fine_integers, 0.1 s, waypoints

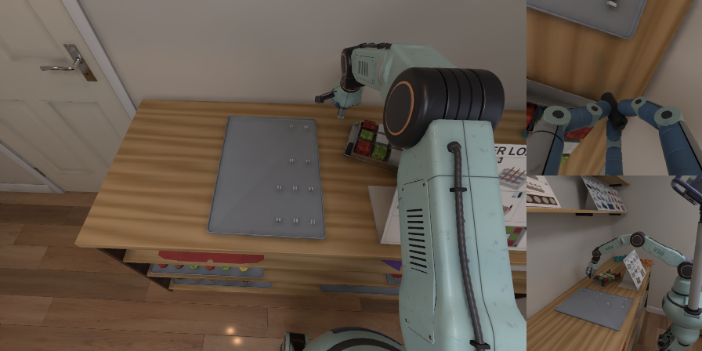R 749 64 113, 41 -7 -91, 90 -10 42, 11, tips 0 -13 144, 12 6 145, -13 7 145. Base. Camera 39 221 698, 55 9 -83, 16 -99 0
74923,6409,11301,20777,18467,3749,1142,0,-1300,14402,1244,612,14462,-1254,679,14459,0,0,0

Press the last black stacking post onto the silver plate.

77415,-1023,9060,20235,19446,3822,2657,0,1282,12593,-2353,-1116,11262,2237,-1057,11359,3,1,0
